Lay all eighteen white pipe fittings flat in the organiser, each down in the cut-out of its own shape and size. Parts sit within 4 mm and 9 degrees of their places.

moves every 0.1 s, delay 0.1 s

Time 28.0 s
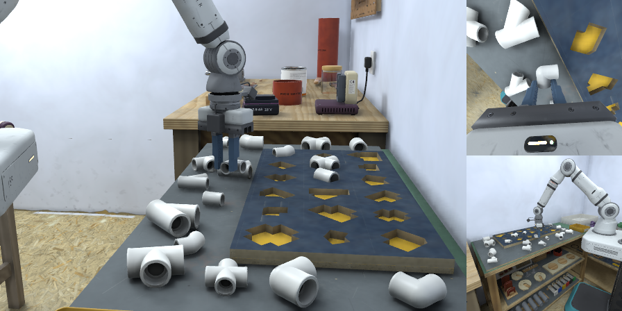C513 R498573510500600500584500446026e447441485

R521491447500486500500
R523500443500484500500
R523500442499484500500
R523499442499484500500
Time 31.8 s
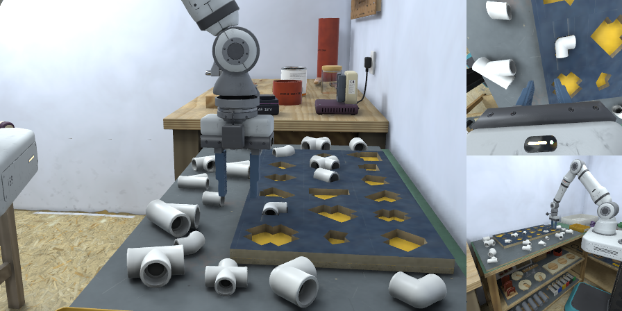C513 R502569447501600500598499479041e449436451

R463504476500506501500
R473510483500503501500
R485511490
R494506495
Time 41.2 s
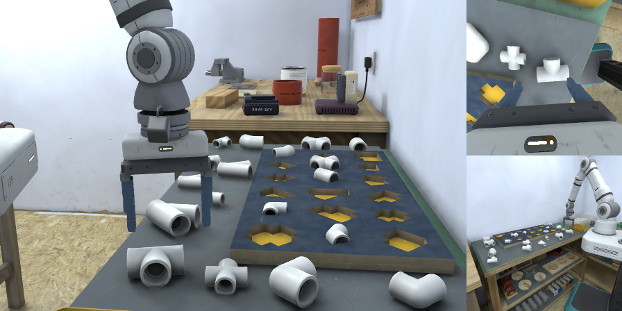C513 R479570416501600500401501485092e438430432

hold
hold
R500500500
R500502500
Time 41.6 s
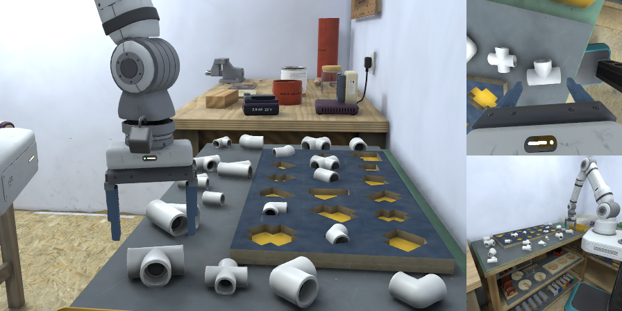C513 R475572415500600500401500486092e438430430

R500509500
R500517499
R500518499
R500514500500500499460
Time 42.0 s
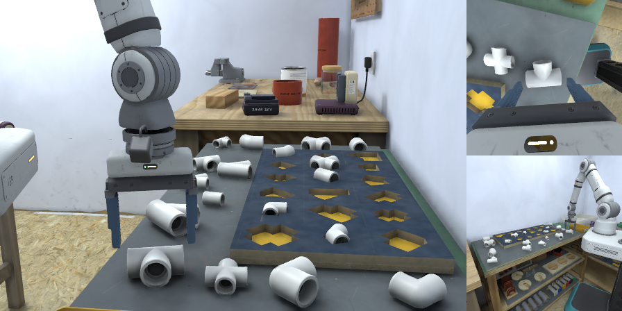C513 R475576415500600500401500486092e441433429

R500507500500500499460
R500502500500500500460
R500499500500500500460
R500499500500500500460
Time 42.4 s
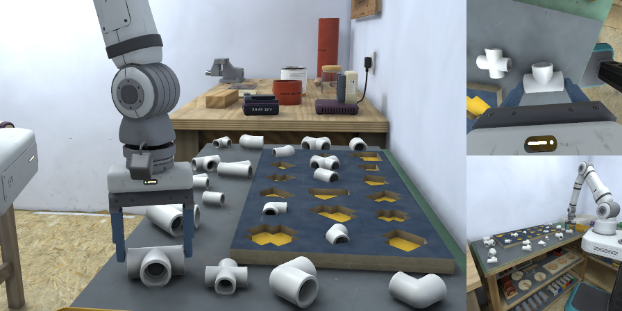C513 R475580415500600500401500486078e444436428

R500500500500500500490
R500497500500500500490
R500484500500500500490
R501470501
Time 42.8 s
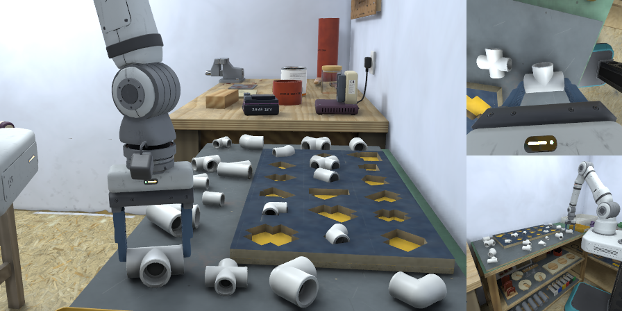C513 R475580415500600500401500486077e443435428

R509460506500497500500
R519458512500492500500
R531473520500481500500
R539490525500470500500
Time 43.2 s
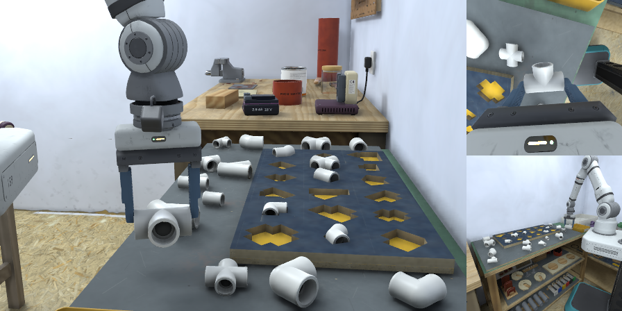C513 R479564418501600500402500480077e434427434

R540499525500465501500
R537500523501464500500
R535499523501463499500
R536500523500463499500
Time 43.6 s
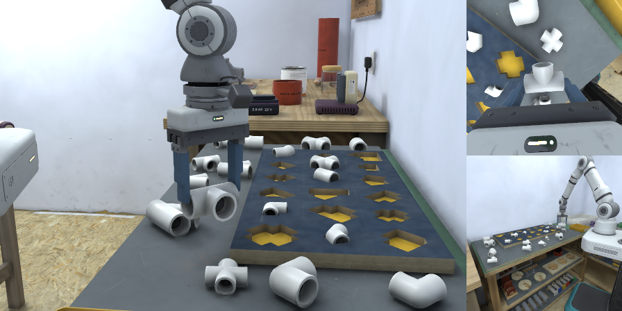C513 R496562428500600500424500436077e440430440

R536501523500463500500
R536500522500463500500
R535499522500464500500
R535500523500464500500
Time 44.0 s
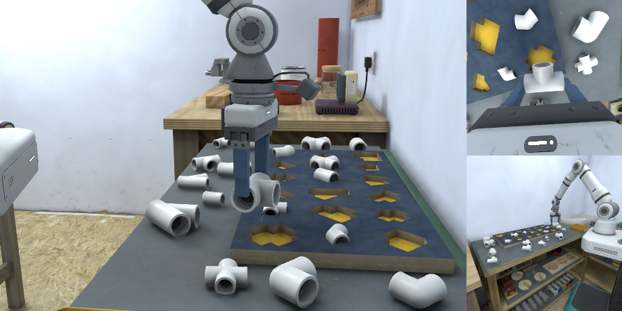C513 R512562438500600500470499405077e449436445

R536500523500463500500
R536500523501463499500
R538500524501464499500
R539501525500466499500
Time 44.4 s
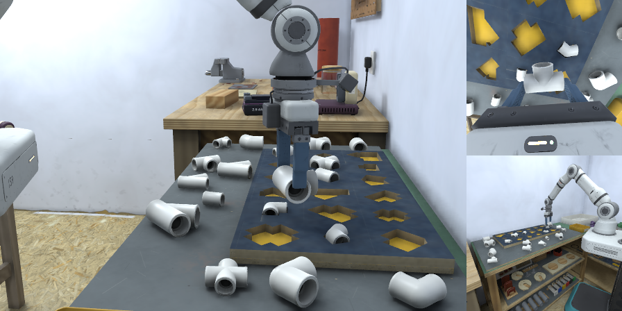C513 R528562448500600500526500403077e457444450

R538508524500475499500
R532516520500485500500
R519521512
R506521504500499499500
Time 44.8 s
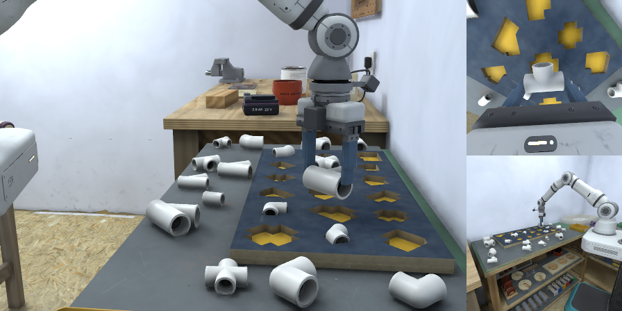C513 R544565458499600499560500420077e466456456

R499513500
hold
hold
hold
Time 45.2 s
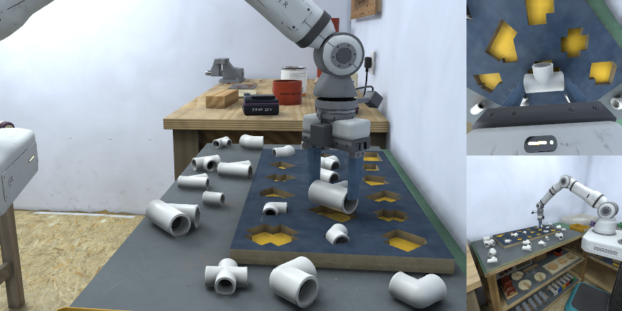C513 R545571459500600499561499421077e469460456

R500501500
R500503500
R500505500
R500506500
R499507500
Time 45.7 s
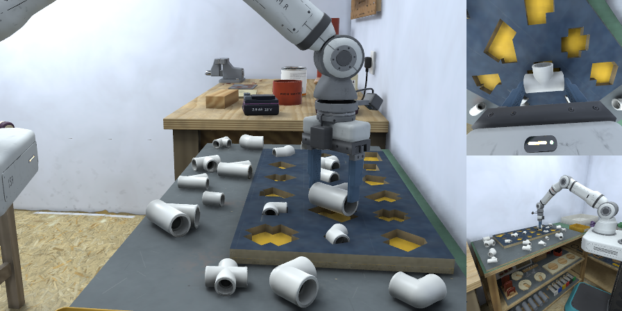C513 R545572459500600499561499421077e469461456

R499508500
R500507500
R500506500
hold
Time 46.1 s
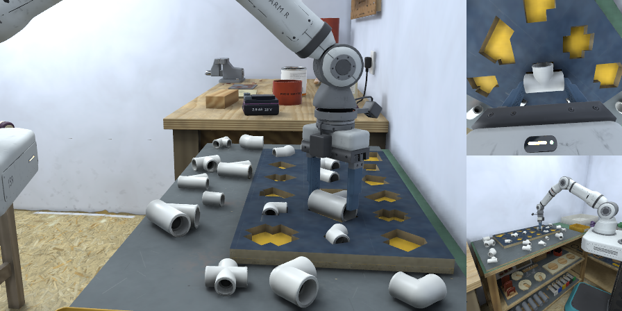C513 R545576459500600499561499421077e470463456

hold
R500500500
hold
R500500500500500500510
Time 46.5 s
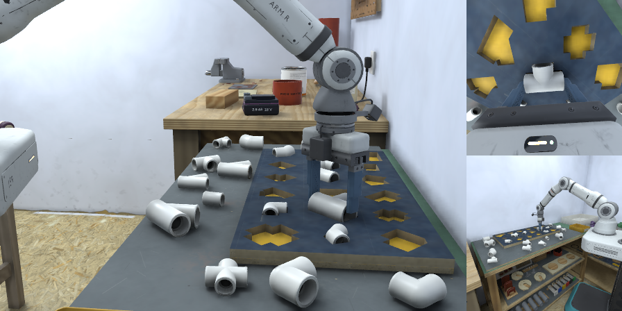C513 R545577459500600499561499421077e471463456

hold
hold
hold
R500497499
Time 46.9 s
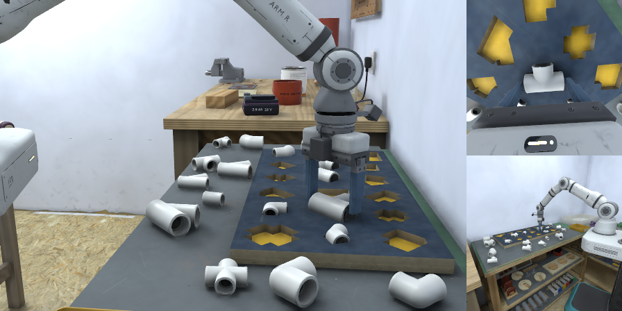C513 R545577459500600499561499421087e471464456

R499486499
R496476496500500500483
R483478481500503499500
R470488465501508499500
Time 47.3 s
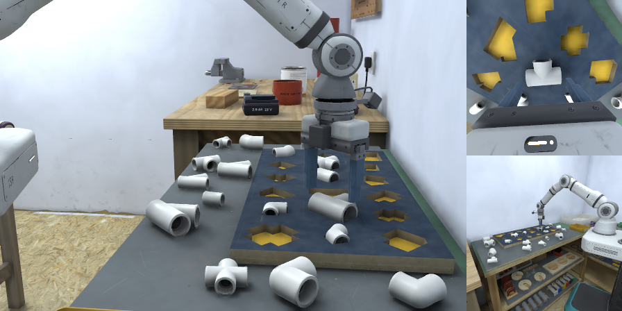C513 R544570457501600499561499420085e469460456

R463495456502514498500
R462499455502519497500
R462500455502522496500
R462499455502523496500
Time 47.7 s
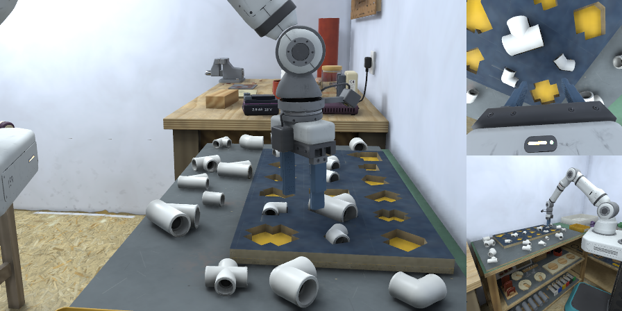C513 R528569439505600502540499409070e460447446

R462499455501522497500
R462499455500521497500
R463500456500519497500
R466502459500516497500
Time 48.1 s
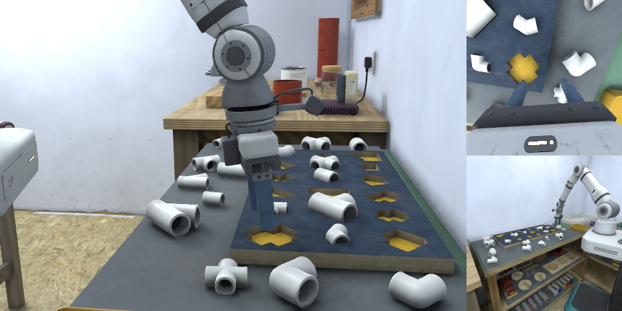C513 R511568419511599501509500400070e450439435

R474507468500510498500
R482512479500505499500
R491509490
R497503497
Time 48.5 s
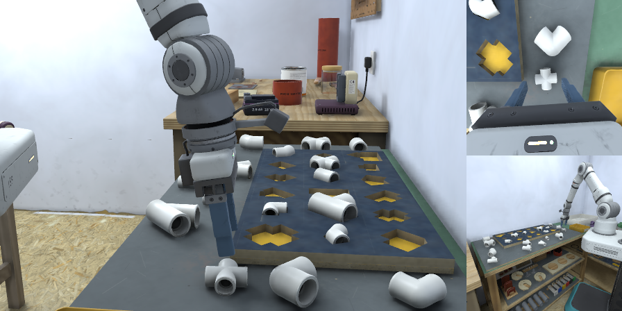C513 R501572407514599500495500400070e445437427

R499500500
hold
R500502500
R500513500
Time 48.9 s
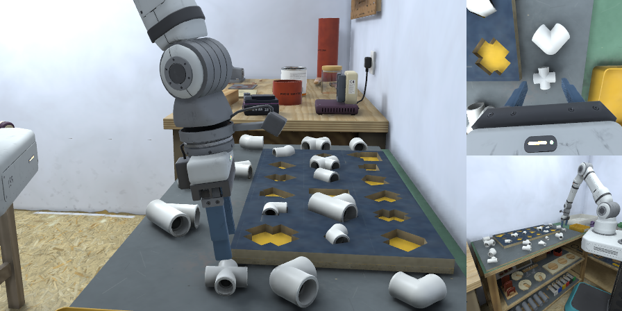C513 R500572407514599499495500400070e445437427

R500523501
R500524500
R500518500500500501460
R500509500500500500460
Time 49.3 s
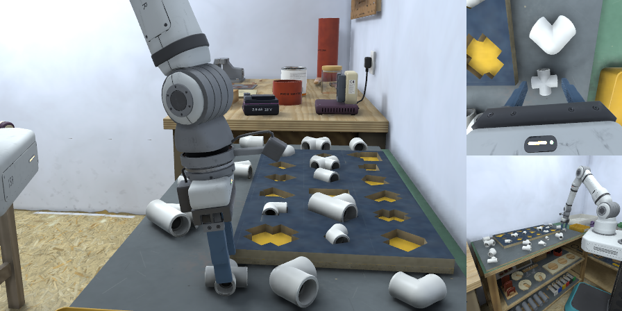C513 R500581407514599500495500400070e450442425

R500503500500500500460
hold
R500500500500500500460
R500499500500500500490
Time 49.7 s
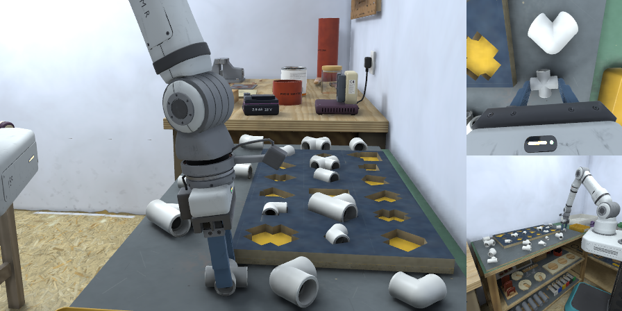C513 R500583407514599500495500400055e451444424

R500497500500500500490
R500483500500500500490
R502467502
R511458509500502500500
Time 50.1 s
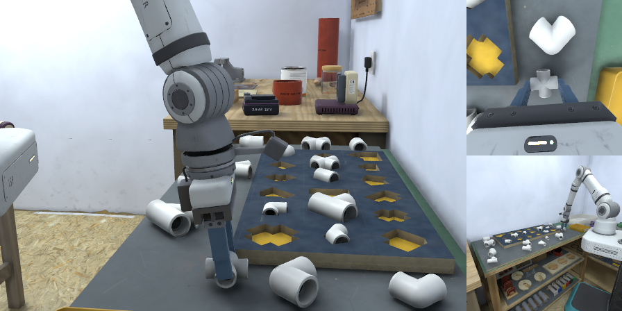C513 R501578407514599499495500400055e450442425

R524459517500505500500
R538474525500510500500
R547491532500516500500
R550500536500520500500
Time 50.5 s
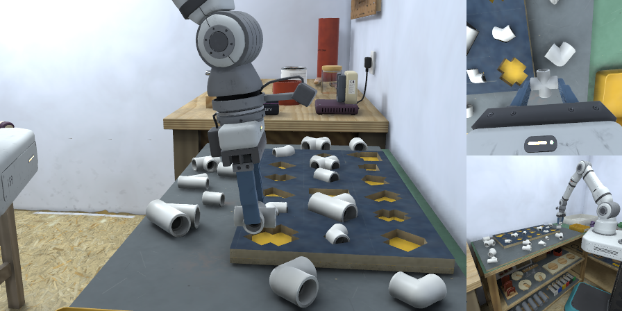C513 R513564415513599498483500401055e445435433

R550501536500521499500
R550500536500521499500
R550500535500521499500
R550501536500521499500
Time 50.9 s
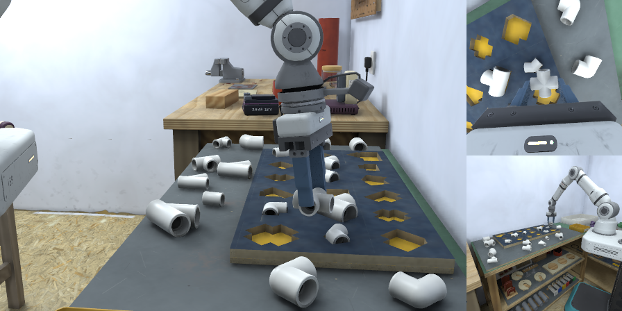C513 R535564431512599493453499411055e457444442

R550500536501522499500
R550500536500521500500
R549502535500519500500
R545508532500513499500
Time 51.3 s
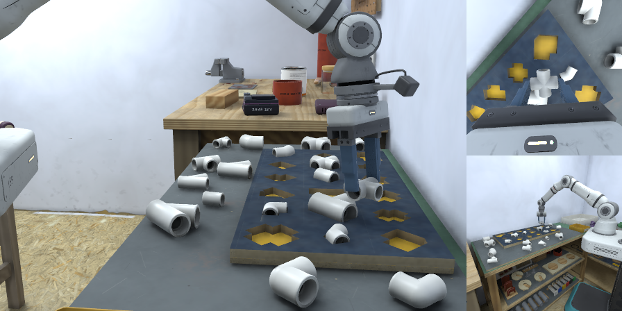C513 R557564446509599489428499431055e469460452

R538514526500507499500
R522520515500503499500
R508522505
R501513500
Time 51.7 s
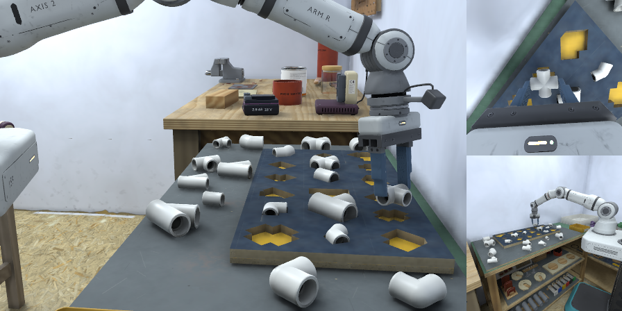C513 R571571456508599488421499439055e478481458

R500504499
hold
hold
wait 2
R499501500500501500500
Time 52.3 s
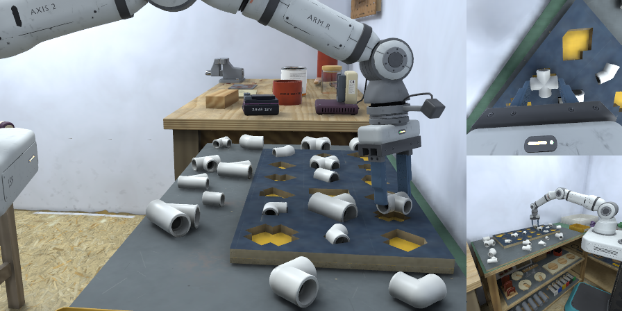C513 R571573456509599488421500439055e479483458

R499503500
R499505500
R499506500
R499507500
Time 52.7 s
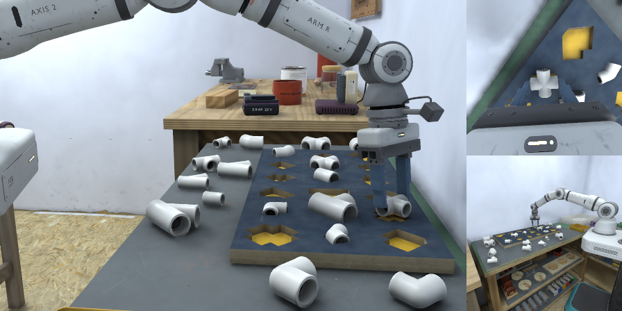C513 R570575456509599488421500439055e479484458

R500508500
R500508500
R500507500
hold
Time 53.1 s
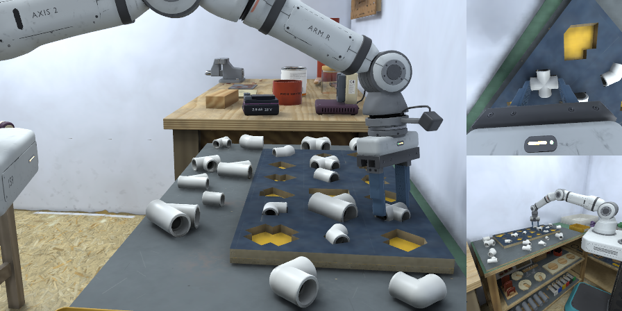C513 R570579456508599488421500439055e479486458

hold
hold
R500500500500500500510
hold
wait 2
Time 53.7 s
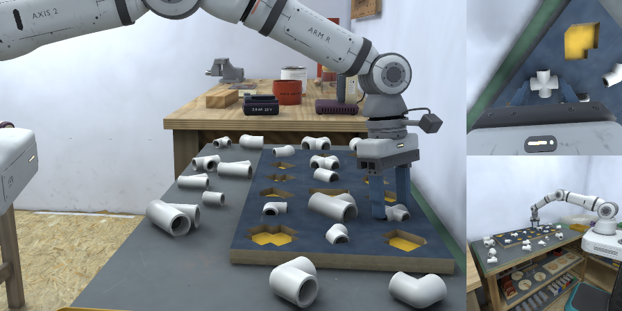C513 R570579456509599488421500439062e480486458

hold
hold
R500492500
R500480500
R493473491500500500490
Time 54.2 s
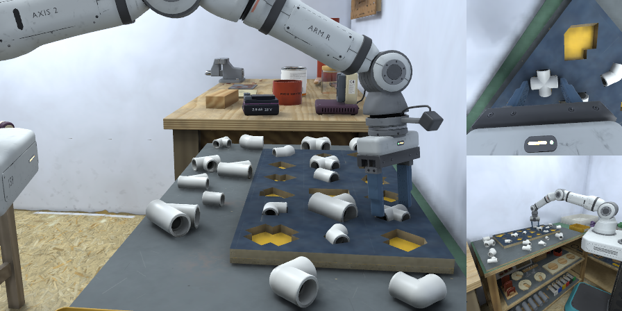C513 R570577456508599488421500439065e479486458

R482476475
R473484462501500501500
R468493457502499502500
R467499455503498502500
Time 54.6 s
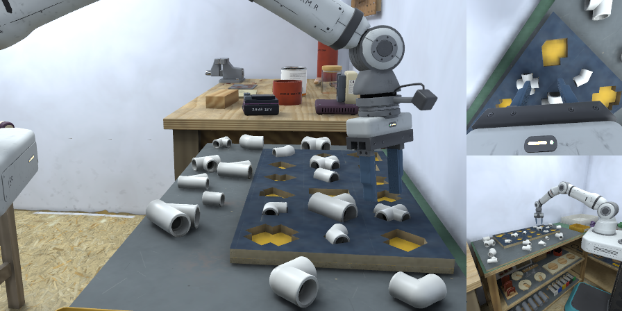C513 R562568444508599489421500439055e475472453

R467500454503498502500
R466499454503499503500
R466499454503499503500
R466500454503499503500
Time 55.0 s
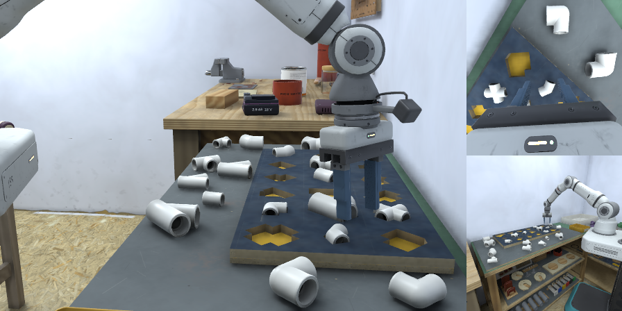C513 R547568424505600494422500437055e468460441

R466500454503499503500
R467500455502498503500
R469500457502499502500
R474504464
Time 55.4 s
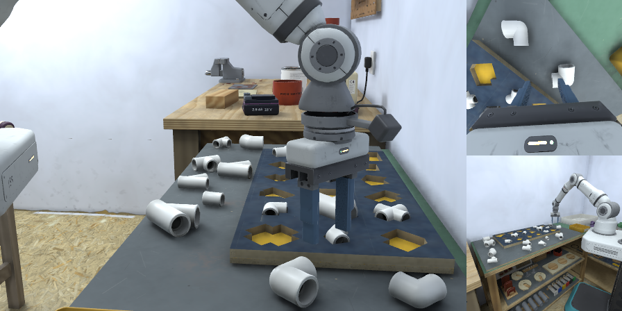C513 R532569404501600498424500435055e462455429

R481510473501500501500
R488511485
R496506494
hold
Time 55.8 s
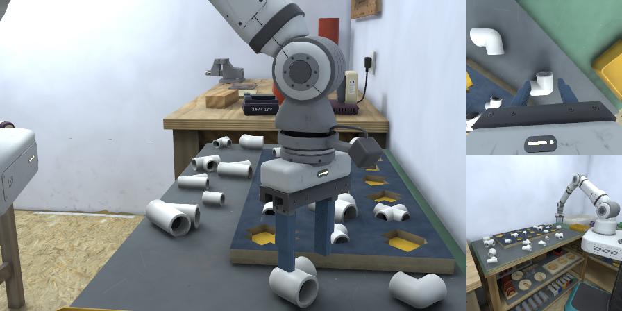C513 R525572394500600500424500435055e459454421

R500499500
hold
R500507500
R500519500
R500525500499500500500
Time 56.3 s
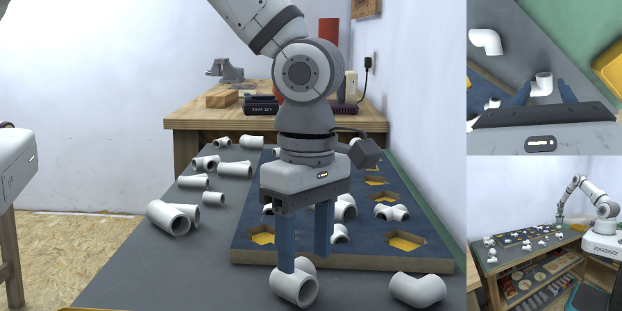C513 R525573394500600500424500435055e460455421

R500523500
R500514500500500499460
R499506500500500499460
R499501500500500500460
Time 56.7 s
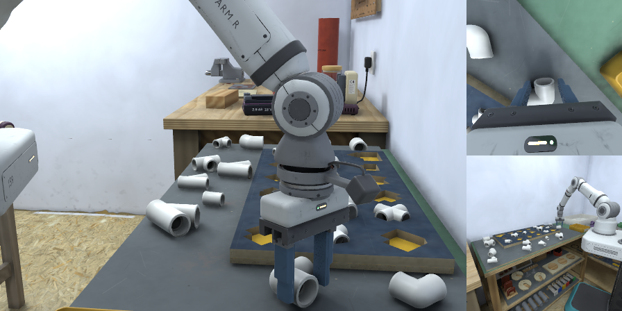C513 R525583394500600499424500435055e463460420

R500499500500500500460
R500499500500500500460
R500499500500500500490
R500491500500500500490
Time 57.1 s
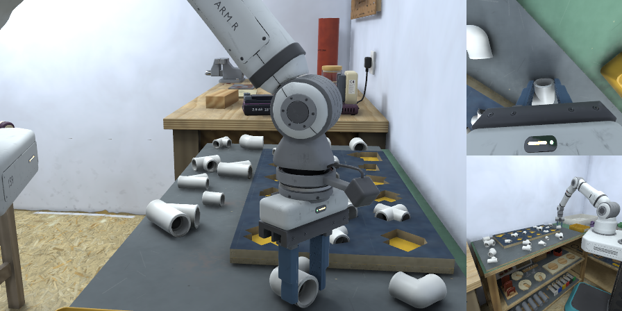C513 R525583394501600499424500435040e463460420

R500475500500500500490
R504462504500495500500
R511458512500486500500
R517467518500476500500
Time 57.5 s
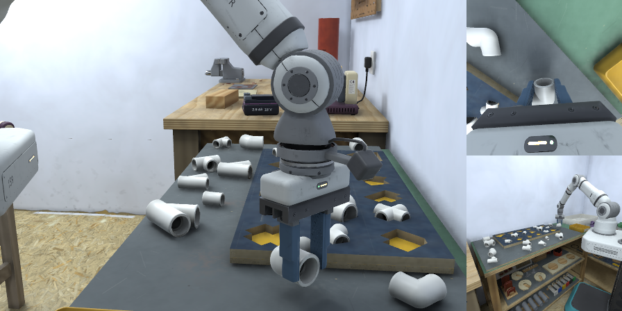C513 R525573395501600499426500433040e460455422

R518483519500467501500
R517495518500462501500
R515500516501461500500
R514500516501461499500
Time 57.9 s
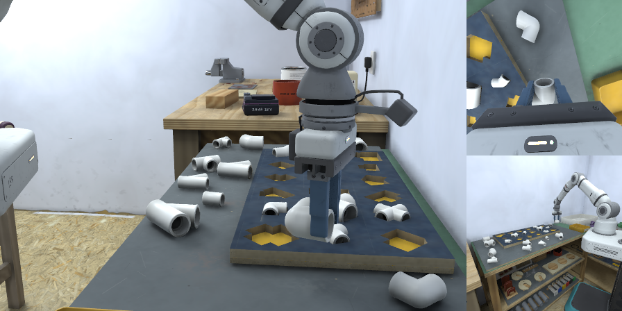C513 R533564402500600499464499407040e460453427

R515500516500461499500
R515500516500460500500
R515500515500460500500
R514500515500461500500
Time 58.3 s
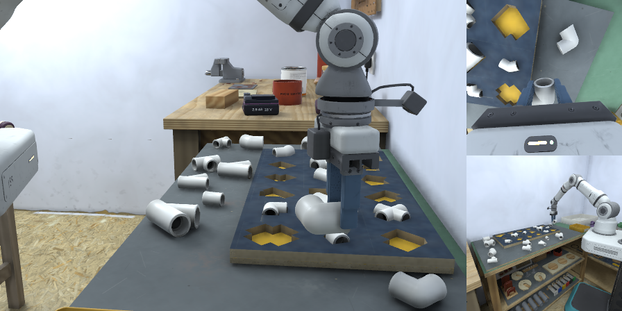C513 R539564409501600500523500403040e464456430

R514499516500461500500
R515500516500461500500
R515500516500461500500
R514500515500461499500
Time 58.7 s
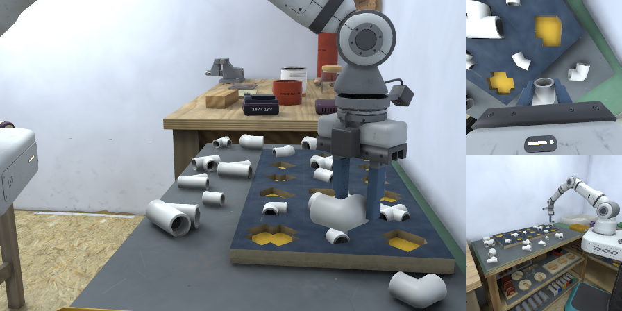C513 R546564416500600500574500433040e467461434

R514500516500460499500
R515499516500460500500
R515500515500461500500
R515500516500461499500
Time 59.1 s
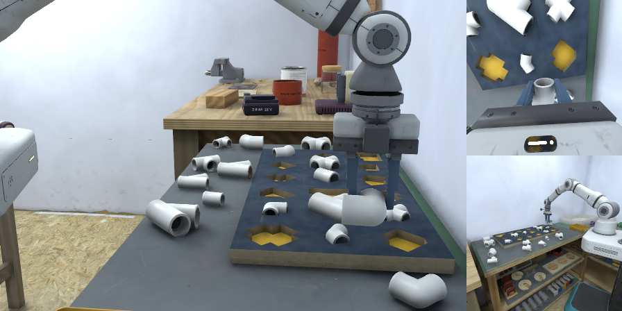C513 R553564423500600500599500487040e471466437

R515500516500461499500
R518503519499463500500
R521511523499468500500
R518518520500477499500
